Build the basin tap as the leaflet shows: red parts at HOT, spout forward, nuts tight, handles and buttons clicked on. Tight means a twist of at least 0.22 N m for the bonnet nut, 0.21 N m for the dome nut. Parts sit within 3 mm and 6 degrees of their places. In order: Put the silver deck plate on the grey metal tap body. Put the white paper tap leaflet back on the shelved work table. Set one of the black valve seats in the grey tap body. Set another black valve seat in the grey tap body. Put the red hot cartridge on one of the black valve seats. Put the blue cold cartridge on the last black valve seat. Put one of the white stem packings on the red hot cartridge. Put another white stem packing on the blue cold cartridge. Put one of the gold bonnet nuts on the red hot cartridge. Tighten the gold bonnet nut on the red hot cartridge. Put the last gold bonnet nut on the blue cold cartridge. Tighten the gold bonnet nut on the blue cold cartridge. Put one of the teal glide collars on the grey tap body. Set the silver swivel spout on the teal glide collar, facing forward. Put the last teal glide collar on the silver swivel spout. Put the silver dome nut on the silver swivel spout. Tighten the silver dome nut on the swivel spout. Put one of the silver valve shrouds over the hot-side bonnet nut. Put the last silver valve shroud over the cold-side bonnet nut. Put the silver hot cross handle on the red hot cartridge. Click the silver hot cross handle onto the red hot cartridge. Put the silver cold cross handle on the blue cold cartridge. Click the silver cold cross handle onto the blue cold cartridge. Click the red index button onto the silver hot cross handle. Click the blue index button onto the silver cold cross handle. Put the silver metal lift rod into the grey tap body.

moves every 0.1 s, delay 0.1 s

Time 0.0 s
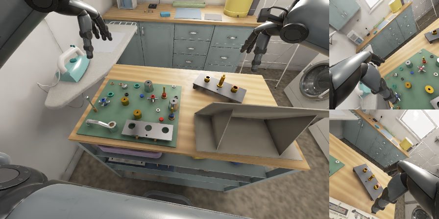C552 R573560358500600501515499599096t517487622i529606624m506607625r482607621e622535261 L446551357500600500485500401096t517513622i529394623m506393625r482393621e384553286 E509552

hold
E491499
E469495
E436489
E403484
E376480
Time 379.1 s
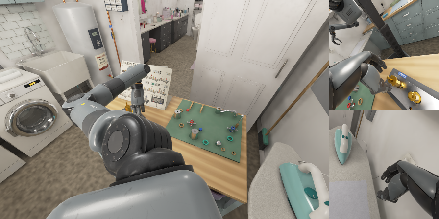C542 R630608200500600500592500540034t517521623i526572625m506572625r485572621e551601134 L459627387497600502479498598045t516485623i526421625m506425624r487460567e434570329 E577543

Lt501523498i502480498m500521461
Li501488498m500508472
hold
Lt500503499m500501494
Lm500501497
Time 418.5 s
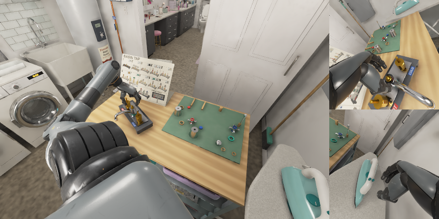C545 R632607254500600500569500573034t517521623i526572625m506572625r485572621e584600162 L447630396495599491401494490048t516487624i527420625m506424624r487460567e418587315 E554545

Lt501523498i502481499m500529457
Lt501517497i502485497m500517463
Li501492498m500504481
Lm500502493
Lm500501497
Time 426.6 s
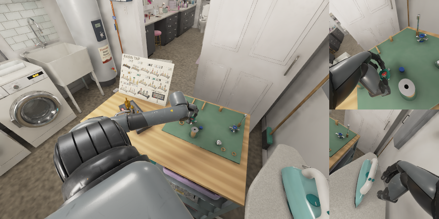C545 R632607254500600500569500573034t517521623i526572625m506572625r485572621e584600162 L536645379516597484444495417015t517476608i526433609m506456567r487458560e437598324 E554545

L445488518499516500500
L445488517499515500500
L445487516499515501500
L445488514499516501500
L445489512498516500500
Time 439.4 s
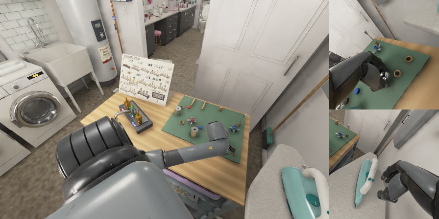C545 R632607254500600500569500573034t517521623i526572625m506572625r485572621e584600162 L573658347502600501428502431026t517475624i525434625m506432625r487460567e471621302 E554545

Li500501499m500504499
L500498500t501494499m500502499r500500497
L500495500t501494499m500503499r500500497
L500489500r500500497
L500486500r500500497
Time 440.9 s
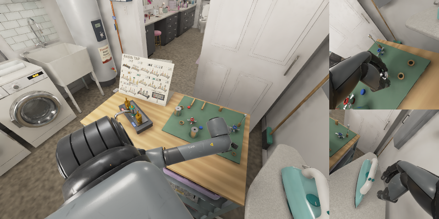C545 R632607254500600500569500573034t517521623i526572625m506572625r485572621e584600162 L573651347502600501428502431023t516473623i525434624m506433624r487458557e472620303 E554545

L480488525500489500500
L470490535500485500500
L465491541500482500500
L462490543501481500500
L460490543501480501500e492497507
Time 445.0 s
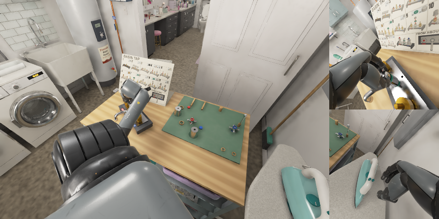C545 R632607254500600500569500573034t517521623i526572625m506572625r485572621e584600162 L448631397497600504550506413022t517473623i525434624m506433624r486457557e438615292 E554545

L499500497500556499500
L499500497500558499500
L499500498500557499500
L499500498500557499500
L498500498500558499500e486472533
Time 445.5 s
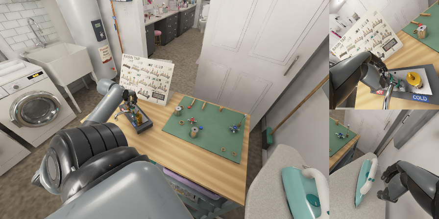C545 R632607254500600500569500573034t517521623i526572625m506572625r485572621e584600162 L448631396499600504452503412022t517472623i525434624m506432624r486457557e416600289 E554545

L499500498500558499500
L499500499500557499500
L499499499499556499500
L499499499499547500500
L500499500500534500500
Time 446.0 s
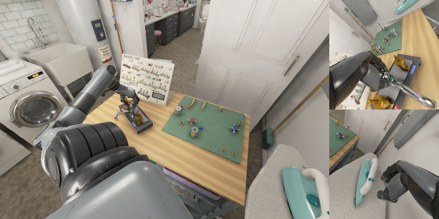C545 R632607254500600500569500573034t517521623i526572625m506572625r485572621e585600162 L447632395501600502401501489022t516472623i525435624m506432624r486457557e416587311 E554545

L500498499500519500500
hold
hold
Lt502489498i500505499m500506498
L501499498500497501500t501496499i500502499m500502499
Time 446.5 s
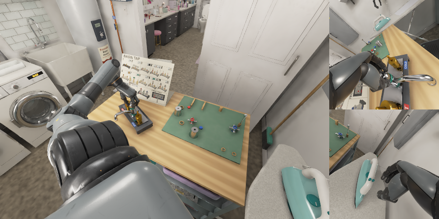C545 R632607254500600500569500573034t517521623i526572625m506572625r485572621e584600162 L447632395502600500405502532022t516473623i525435624m506433624r486457557e420583320 E554545

L501499498500488501500t500501500i500499500m500499500
L501499498500476500500t500501500i500498500
L501500499501463500500t500501500i500497500m500498500
L501500499501454500500t500502500i500497500m500497500
L501499499500450500500t501505500i501494501m500494500r500501501
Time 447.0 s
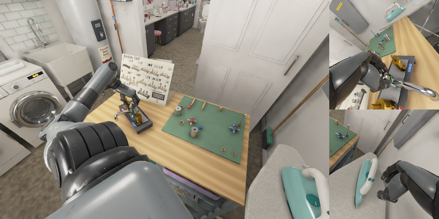C545 R632607254500600500569500573034t517521623i526572625m506572625r485572621e584600162 L447632395501600500400501508026t516475623i525434624m506431624r486457557e415587311 E554545

L501499500500448500500t501506500i501493501m500494500r500501505
L502500501501448500500r500503507
L503500501501449500500m500499500r500502507e507521466
L503499501501449500500t500501500i500498500r500501505
L503499502502448500500r500500503e526532485
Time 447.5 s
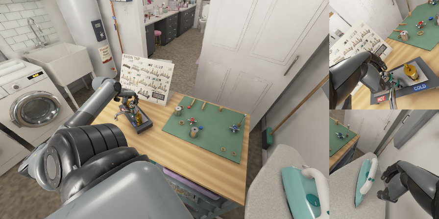C545 R632607254500600500569500573034t517521623i526572625m506572625r485572621e584600162 L448632395500600503441502419040t517481623i526426625m506424625r487460563e413596290 E554545

L502499503502448501500
L502499503501449501500r500500501
L502499503501449501500
L501500502500450501500
L501499502500458501500
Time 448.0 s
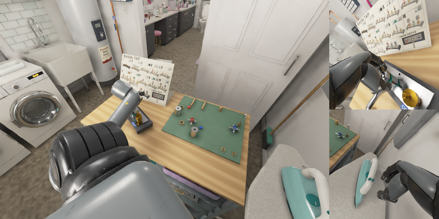C545 R632607254500600500569500573034t517521623i526572625m506572625r485572621e584600162 L448631396498600505531505405040t517482623i526425625m506425625r487460566e430611289 E554545

L500499502501468501500
L500499501501482501500
L500499500500494501500
hold
hold
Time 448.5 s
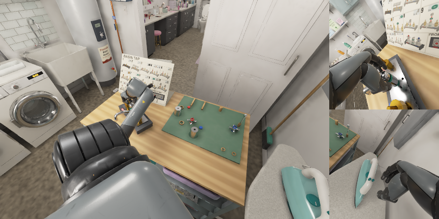C545 R632607254500600500569500573034t517521623i526572625m506572625r485572621e584600162 L448631397496600505572506431040t517482623i526425625m506425625r487460566e442616297 E554545

Lt500497500i500503500m500503500
L500500500500499500500t500495500i499505500m500505500
Li499505500m500505500
Lt500496500i499506500m500505500
Lt500496500i499506500m500502500
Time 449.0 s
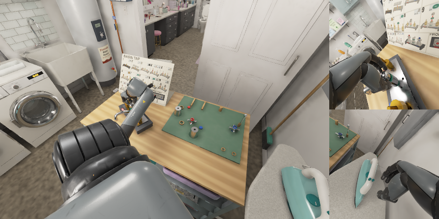C545 R632607254500600500569500573034t517521623i526572625m506572625r485572621e584600162 L448631397496600505573506431032t517478623i526429625m506429625r487460566e442616298 E554545

L500500500500499500500i499506500m500500499
Lt500496500i500501500m500499500
L501500499500500500500t500496500
L501500499500501500500t500499500i500503499
L500500499500503500500t501495499i499508498m500504499r500500499
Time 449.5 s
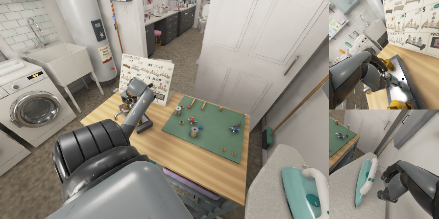C545 R632607254500600500569500573034t517521623i526572625m506572625r485572621e584600162 L448631397496600505573506432026t517474624i525432625m506429625r487460566e442616298 E554545

L500500499500514500500t501491498i499510498m500506498r500500497
L500500499500528500500m500507498
L499500498500543500500t501489497i499508498m500506498r500500497e463485476
L498500497500554500500t501488497i499508498m500506498r500500497
L498500496500559499500t500487496
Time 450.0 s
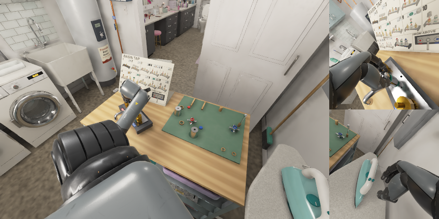C545 R632607254500600500569500573034t517521623i526572625m506572625r485572621e584600162 L448631397497600505541506409022t517472623i525436625m506431624r487460563e433613291 E554545

L498500497500560499500r500500497
L497500498500559499500t500489497r500500497
L497500498500559499500
L497500499500560499500r500499497e485470532
L497500500500560499500
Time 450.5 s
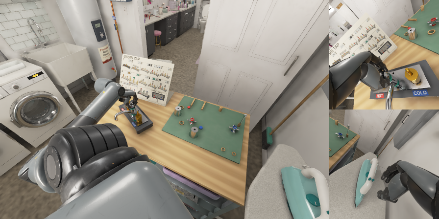C545 R632607254500600500569500573034t517521623i526572625m506572625r485572621e584600162 L449632395500600503438502422021t517471623i525436625m506431624r487460559e411594291 E554545

L498500501500560499500
L498499501500558499500r500499499
L499499501500548499500
L499499501500537500500
L500498501500521500500
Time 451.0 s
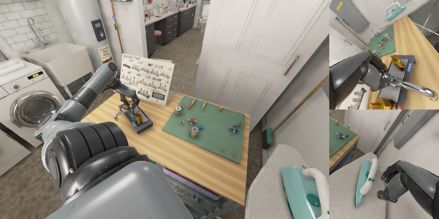C545 R632606254500600500569500573034t517521623i526572625m506572625r485572621e585600162 L447632395501600501401501514021t517471623i525436625m506431624r487458557e416583315 E554545

hold
hold
Lt500491498i500505499m500504499r500499500
L501499500500497500500t500497499i500502499m500501499r500499500
L501499500500486500500t500501500i500499500m500499500r500501500
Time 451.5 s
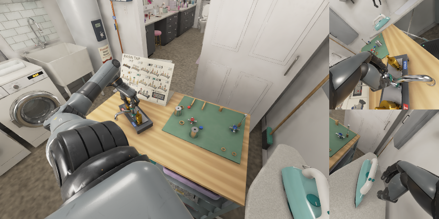C545 R632606254500600500569500573034t517521623i526572625m506572625r485572621e585600162 L447632395501600500405501532021t517471623i525436625m506431624r486458557e419581320 E554545

L502499499500473500500t500501500r500501500
L502500499500458500500t500501500i500498500m500498500
L502500499500447500500t500501500i500497500m500497500
L501500499500443500500t501504500i501492500m500494500r500500502
L502499499501443500500t500507500i501489500m500494501r500501505
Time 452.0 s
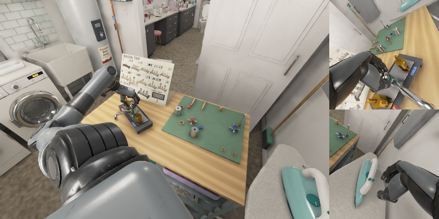C545 R632606254500600500569500573034t517521623i526572625m506572625r485572621e585600162 L448632395501600501404501473027t517475623i525433625m506429624r487458557e412587304 E554545

L503500500501443500500t500506500i501492500m500497501r500502506e501518461
L503501501501444500500i500497500r500502506
L503501502501443500500m500501500r500500505e527537483
L503500502501442500500r500500504
L502500502501441501500
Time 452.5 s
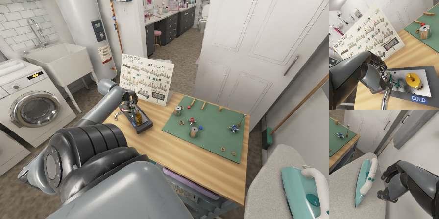C545 R632607254500600500569500573034t517521623i526572625m506572625r485572621e585600162 L449631396500600504476504403040t517481623i526425625m506424625r487460564e415599287 E554545

L501500503500441501500
L501501502500449501500
L501501502500460501500
L500500501499476502500
L500500499499491502500
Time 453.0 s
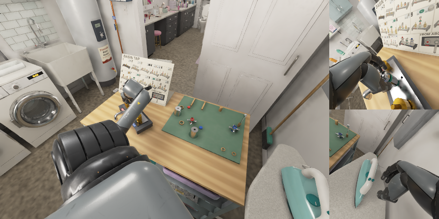C545 R632607254500600500569500573034t517521623i526572625m506572625r485572621e584600162 L448631397498600505561506421040t517482623i526425625m506425625r487460566e436614296 E554545

hold
hold
hold
hold
Lt500496500i500505500m500505500
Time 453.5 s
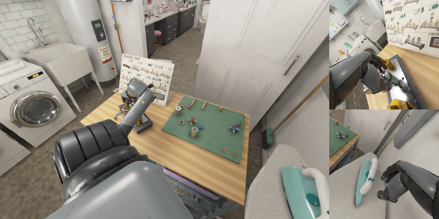C545 R632607254500600500569500573034t517521623i526572625m506572625r485572621e584600162 L448631397496600505572506431040t517482623i526425625m506425625r487460566e439614298 E554545

Lt500495500i499506500
L499500500500499499500m500505500
Lt500496500i499506500
L500500500500499500500t500497500i499506500m500500499
Lt500496500i500504500
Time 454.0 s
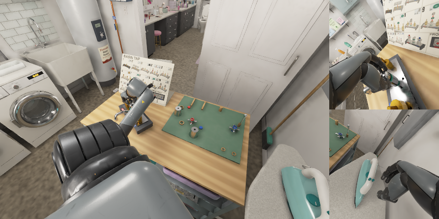C545 R632607254500600500569500573034t517521623i526572625m506572625r485572621e584600162 L448631397496600504573506432030t517477623i526431625m506429625r487460566e439614298 E554545

Lt500496500i500500499m500499500
Lt500496500
L500500499500501500500t500499500i500504499
L500500499500503500500t500494499i499508499m500503499r500500499
L500500499500514500500t500494498i499509499m500504499r500500497
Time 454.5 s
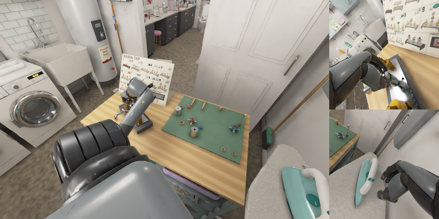C545 R632607254500600500569500573034t517521623i526572625m506572625r485572621e584600162 L448631397496600504573506431026t517473624i525432625m506428625r487460566e439614298 E554545

L500500499500528500500e475491482
L499500498500543500500t501493498m500504499r500500497
L498500496500554500500t501492498r500500497
L498500496500559500500t500491498i500506498m500504499r500500497
L497500497500559499500t500490497i499508497m500505498r500500497
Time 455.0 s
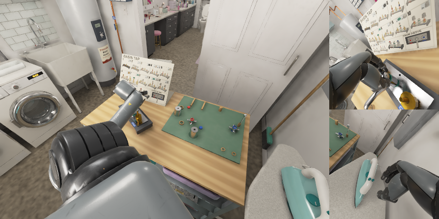C545 R632607254500600500569500573034t517521623i526572625m506572625r485572621e584600162 L449631396497600505520505402022t518471623i525435625m506430624r487460563e425608289 E554545

L497500498500558499500t500489497m500506498r500500497
L497500499500557499500
L497500499500557499500r500499498
L497500500500557499500
L498500501500558499500
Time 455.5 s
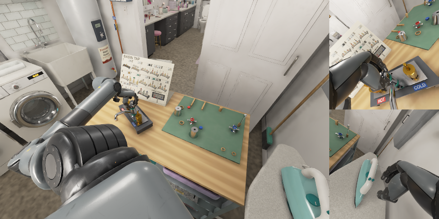C545 R632607254500600500569500573034t517521623i526572625m506572625r485572621e584600162 L448632395500600503423502436021t517470623i525436624m506431624r487460558e408588295 E554545

L498499501500558499500r500499499
L499499501500550499500
L500499502500539499500
L500498501500524500500t500488497r500499499
hold
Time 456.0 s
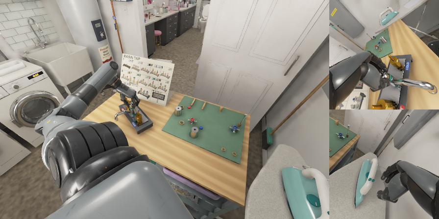C545 R632607254500600500569500573034t517521623i526572625m506572625r485572621e584600162 L447633395502600500403501524021t518471623i525436624m506431624r487458557e416580318 E554545

hold
Lt500490497i500506499m500504499
L501499500500498500500t500496499i500502500m500502500
L502499500500487500500t500501500i500499500m500499500
L502500500500473500500t500501500
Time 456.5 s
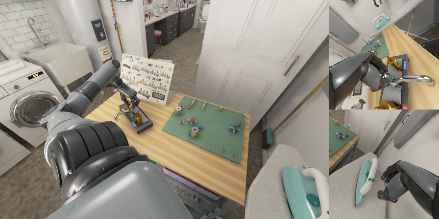C545 R632607254500600500569500573034t517521623i526572625m506572625r485572621e585600162 L447633395501600500405501530021t517472623i525436624m506431624r486457556e417580320 E554545

L502500499500458500500t500501500i500498500m500498500
L502500499500447500500t500501500i500497500m500497500
L501500499500443500500t501503500i501494500m500495500r500500501
L501500500501444500500t500506500i501490500m500494500r500501505
L502500500501446500500i501493500m500497500r500503506e497514462
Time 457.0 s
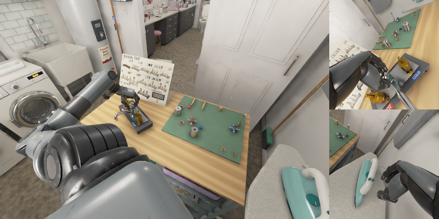C545 R632607254500600500569500573034t517521623i526572625m506572625r485572621e585600162 L448632395500600501411501454029t517475623i525432624m506428624r486457556e409585300 E554545

L503500501501447500500r500502507
L503500501501445500500r500501505e521535481
L503500502501443500500r500500504
L502500502501441501500
L501500503500441501500
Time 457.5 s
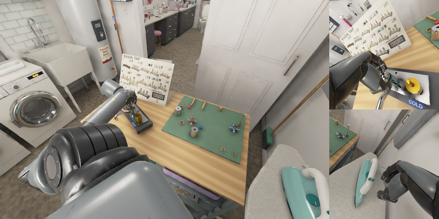C545 R632607254500600500569500573034t517521623i526572625m506572625r485572621e585600162 L449631396500600504493504400039t517481623i526425624m506424624r487460565e416599287 E554545

L501500502500447501500r500500501
L501500502500458502500
L500501501500473502500
L499500500499489501500
L499500499499497501500
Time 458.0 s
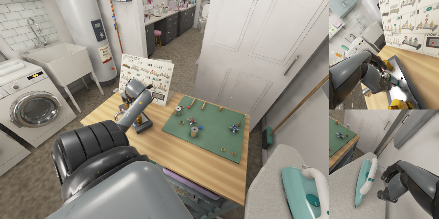C545 R631607254500600500569500573034t517521623i526572625m506572625r485572621e584600162 L449631397497600505570506429040t517481623i526425624m506424624r487460567e434612297 E554545

hold
hold
Lt500495500i500504500m500504500
hold
Li500504500m500504500
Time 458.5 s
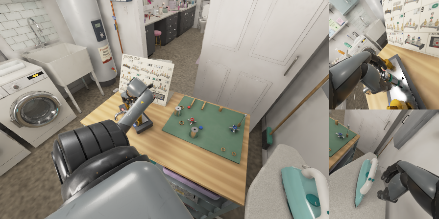C545 R632607254500600500569500573034t517521623i526572625m506572625r485572621e584600162 L449631397496600504572506431038t517480623i526426624m506425624r487460567e435612298 E554545

L499500499500499500500t500497500i500504500m500504500
Lt500497500i500504500m500504500
L500500500t500497500i500504500m500499500
Lt500497500i500499500
Lt500497500
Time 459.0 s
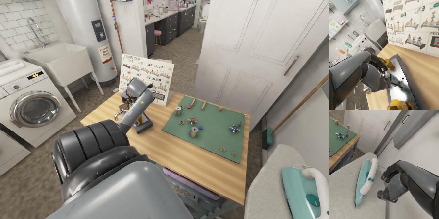C545 R632607254500600500569500573034t517521623i526572625m506572625r485572621e584600162 L448631397496600504573506432027t517474623i525432625m506430624r487460567e435612299 E554545

Lt500497500
L500500500500501500500t500499500i500502500m500501500
L500500500500508500500t500493498i500505499m500504499r500500498
L500500499500519500500t501488496i499508498m500507498r500500497
L499500499500532500500t501487496m500507498e472488479
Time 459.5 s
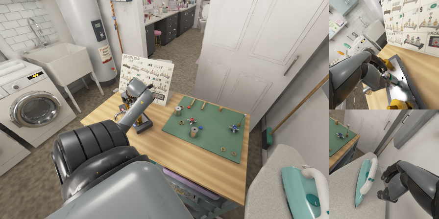C545 R632607254500600500569500573034t517521623i526572625m506572625r485572621e584600162 L449631397496600504569506428025t517472623i525432624m506428624r487460566e434612298 E554545

L499500498500543500500t501487497i500506499r500500497
L498499497500549499500t500488497r500500497
L498499498500551499500m500506499e462468483
L498500499501551499500r500500497
L498500499501551499500m500507498
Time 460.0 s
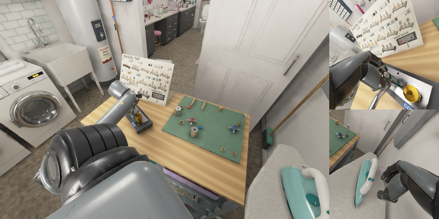C545 R632607254500600500569500573034t517521623i526572625m506572625r485572621e584600162 L449632396498600504499504400021t518470623i525434624m506430624r487460562e417601288 E554545

L498500499500551499500
L497501500499551500500r500499497e486469525
L498500500500551499500
L499500500500551499500
L499500501500552499500
